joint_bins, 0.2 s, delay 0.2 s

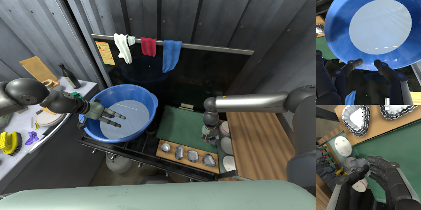R joints 87 47 -124 106 -75 -13 93, 397 -362 784, -15 -29 -95, 53 79 -32, 0, tips 0 -6 142, 23 5 145, 0 9 146, -23 6 145. L joints 106 77 -107 135 -59 -10 21, 475 252 1005, 41 -28 -87, 57 82 1, 27, tips 0 23 145, 23 -102 129, 0 -21 146, -23 -103 129. Torso joints 756. Base. Head -2 50. Camera 132 -2 1478, 64 -2 -77, -3 -100 0

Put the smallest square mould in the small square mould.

128 131 119 153 136 90 79 0 128 128 128 128 128 128 128 127 128 128 128 128 128 128 128 128 128 128 128 54 128 128 128 128 128 128 128 128 128 128 128 128 128 128 128 128 128 128
